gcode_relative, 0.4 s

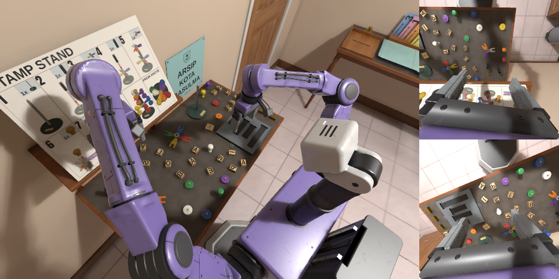R 393 -165 1065, 0 0 -100, 0 100 0, 94. L 495 252 1196, 0 0 -100, 0 100 0, 94. Base. Camera 136 329 1673, 37 -45 -81, -70 -72 8

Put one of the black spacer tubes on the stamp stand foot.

M100 (base) 42.2 0.0 0.0
